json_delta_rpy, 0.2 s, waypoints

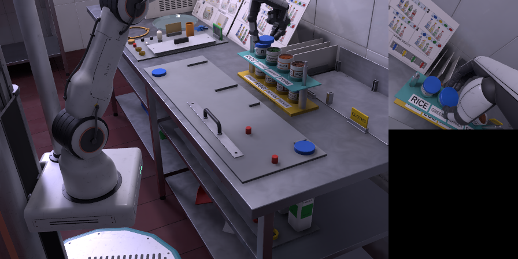R 627 469 194, -1 0 -100, 92 38 -1, 52, tips 21 29 177, 34 102 178, 9 102 178, -14 60 81, -31 58 74. Camera 378 -976 722, -1 85 -53, 100 -2 -5

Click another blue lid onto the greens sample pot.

{"arm": {"position": {"x": 24.3, "y": -8.6, "z": -15.5}, "rotation": {"roll": 0.2, "pitch": -0.5, "yaw": -0.2}, "grip": 0.27, "thumb": {"thumb_x": 0.8, "thumb_y": 7.4, "thumb_z": -0.8}, "index": {"index_x": -0.9, "index_y": -2.7, "index_z": 0.1}, "middle": {"middle_x": 0.0, "middle_y": -2.7, "middle_z": -1.1}, "ring": {"ring_x": -0.1, "ring_y": 0.3, "ring_z": -0.1}, "little": {"little_x": 1.0, "little_y": 0.0, "little_z": 0.7}}}
